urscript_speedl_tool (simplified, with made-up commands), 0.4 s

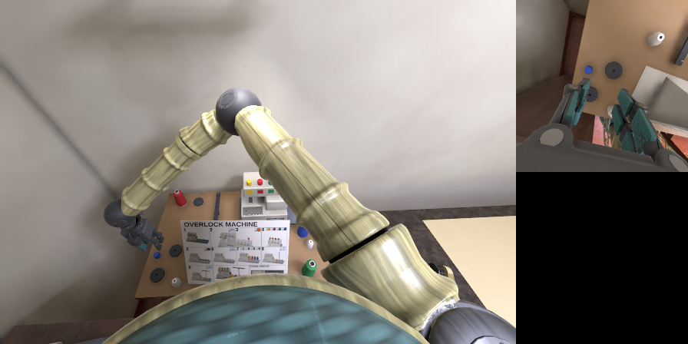R -422 745 329, 0 100 3, 100 0 5, 48. Base. Head -13 46. Camera 922, 0 72 70, 100 0 0

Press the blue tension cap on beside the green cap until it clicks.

speedl(in_tool([0.025, -0.093, 0.207, -0.01, -0.05, 0.00]), a=5)
rq_move(146)
set_base([0.000, 0.000, 0.000])
set_head([0.00, 0.00])
